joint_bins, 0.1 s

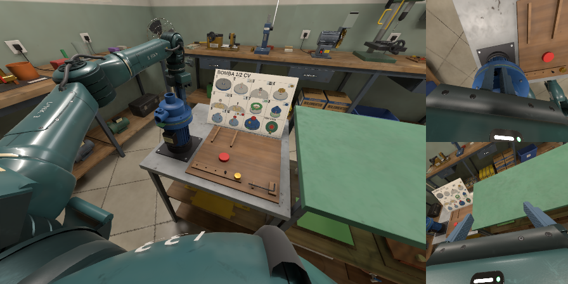R joints 104 121 -37 111 -63 93 10, 214 -502 483, 86 4 -50, -4 -99 -14, 110. L joints 98 37 -91 48 -87 98 -13, 603 356 209, 0 -1 -100, -42 -91 1, 14. Torso joints 322. Base. Head 20 42. Camera 107 29 496, 69 26 -68, 35 -94 0

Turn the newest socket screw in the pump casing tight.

128 128 128 128 128 128 128 255 128 129 128 129 128 127 174 56 128 128 128 128 128 128
